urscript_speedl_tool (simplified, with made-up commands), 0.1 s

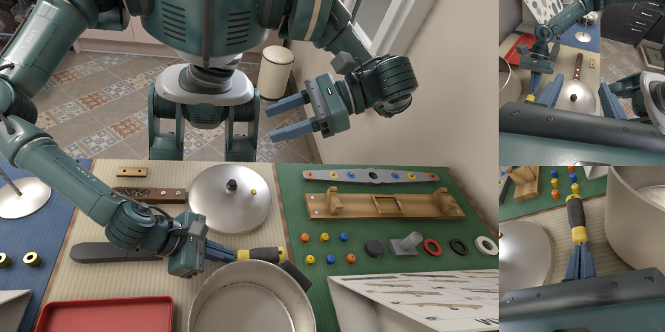R 28 560 240, 80 60 5, 7 0 -100, 1. L 91 331 399, -86 50 -6, -8 0 100, 60. Base. Camera 584, 10 75 65, 99 -13 0

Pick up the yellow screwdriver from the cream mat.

right: speedl(in_tool([0.104, -0.019, -0.090, -0.02, 0.33, -0.03]), a=5)
right: rq_move(255)
left: speedl(in_tool([0.000, 0.000, 0.000, 0.00, 0.00, 0.00]), a=5)
left: rq_move(117)
set_base([0.000, 0.000, 0.00])
